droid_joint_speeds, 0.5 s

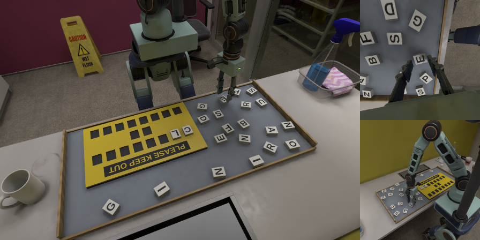R joints -39 34 -4 130 9 16 101, 323 205 814, 0 0 -100, -96 -26 0, 49. Torso joints 369. Base. Camera 904 -190 1400, -64 20 -74, 33 94 -4

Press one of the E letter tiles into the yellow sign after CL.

[0.01, 0.05, 0.01, 0.00, 0.01, -0.05, -0.01, 0.65, 0.000, 0.000, 0.000, 0.000]
